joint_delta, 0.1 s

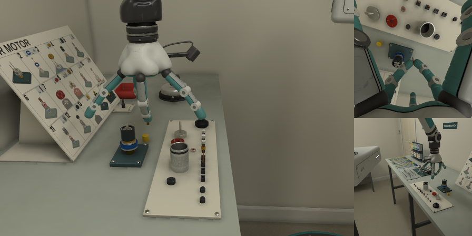R joints -43 50 93 0 37 -32, 479 394 976, 0 0 -100, 26 96 0, 150, tips 0 -123 125, 110 -36 130, 5 7 147, -69 95 129, -7 -2 146. Torso joints 861. Camera 161 889 1212, 42 -82 -39, -90 -44 -3

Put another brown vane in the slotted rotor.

R511518464500519764497t500500499i502499499m497497498r500500501l505503497
